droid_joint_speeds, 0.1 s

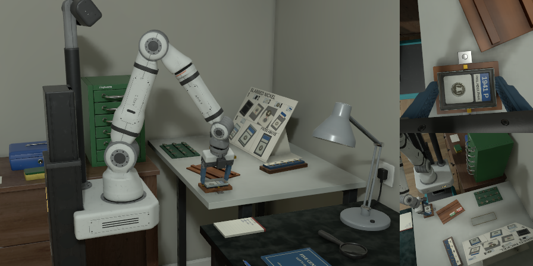R joints 20 12 135 26 42 -130, 397 -49 37, 1 31 -95, 100 -1 0, 85. Torso joints 406. Base. Camera -278 -1703 681, 34 91 -25, 94 -35 0

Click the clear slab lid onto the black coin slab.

[0.00, 0.05, 0.00, 0.02, -0.04, -0.03, 0.28, 0.000, 0.000, 0.000, 0.00]
